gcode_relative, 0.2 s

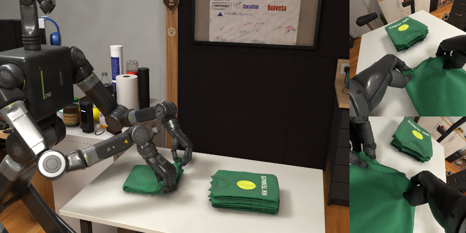R 531 -26 826, -10 11 -99, 99 -6 -11, 5, tips 16 41 122, 21 61 125, 4 60 125, -12 56 122, -28 57 109. L 541 107 859, -11 -37 -92, -99 6 9, 0, tips 16 -44 122, 20 -58 126, 4 -56 124, -13 -51 121, -27 -53 109. Base. Camera 973 -1231 1531, -30 90 -32, 95 32 0

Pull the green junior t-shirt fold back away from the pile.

T1 G91 G1 X-1.5 Y-0.7 Z6.8 A1.9 B-0.6 C1.2 S0.0
T1 M100 (index) 0.0 -1.5 -0.5
T2 G91 G1 X-0.8 Y0.7 Z3.9 A0.9 B-0.6 C0.0 S0.0
